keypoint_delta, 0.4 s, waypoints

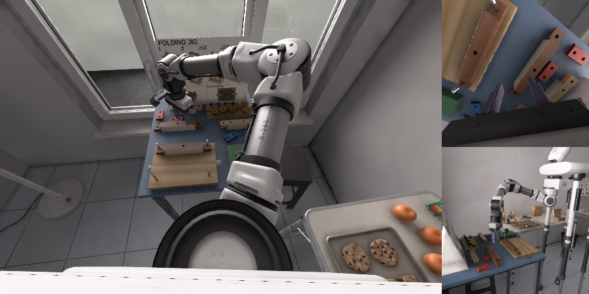R -160 520 513, -1 100 0, -77 -1 64, 51. Base. Head 1 55. Camera 619, 0 82 58, 100 0 0

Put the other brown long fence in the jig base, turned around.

R498505529463500477540500525 B500500500
